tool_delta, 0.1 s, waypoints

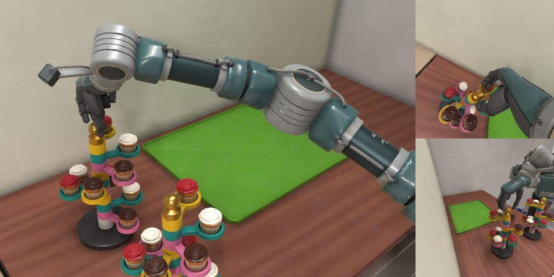R -204 487 769, -2 100 4, -50 -5 86, 41, tips 14 19 124, 24 75 125, 6 75 125, -10 41 64, -22 39 56. Base. Camera 778, 2 56 83, 100 -4 0

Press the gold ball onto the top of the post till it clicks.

R487498480500500500501t500500500i500500500m500500500r500500502l500500503 B500500500
